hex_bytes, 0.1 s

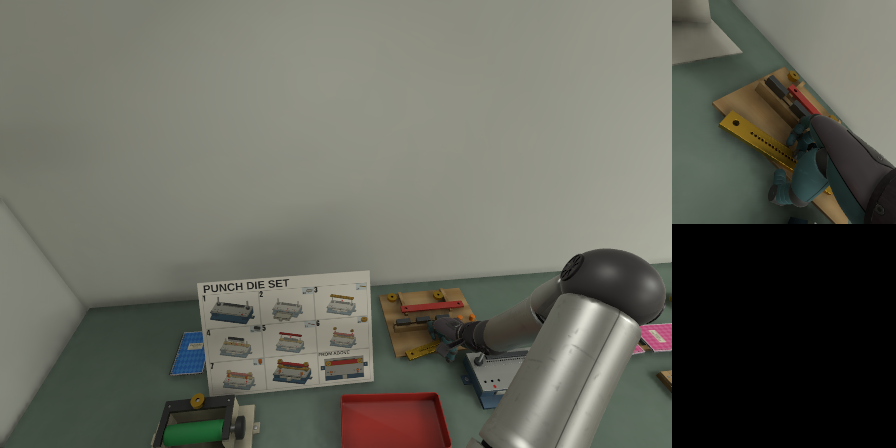R 294 839 511, -1 100 0, -33 0 94, 23, tips 17 21 107, 16 74 108, 6 44 75, -10 40 66, -22 39 60. Base. Camera 846, 0 61 79, 100 0 0

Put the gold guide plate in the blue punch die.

80180080D800800800C2E800800800800800800800800800800800800800800800800800800
